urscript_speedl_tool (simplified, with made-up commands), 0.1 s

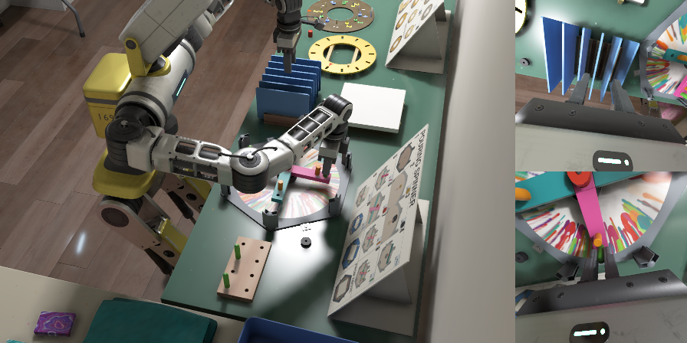R 132 1152 1172, -9 100 3, 27 -1 96, 12. L 46 1043 1507, 0 100 0, -28 1 -96, 41. Base. Camera 1227, -3 70 71, 100 5 0

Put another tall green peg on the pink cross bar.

right: speedl(in_tool([0.004, -0.001, -0.027, 0.00, 0.00, 0.00]), a=5)
right: rq_move(255)
left: speedl(in_tool([0.000, 0.000, 0.000, 0.00, 0.00, 0.00]), a=5)
left: rq_move(159)
set_base([0.000, 0.000, 0.00])
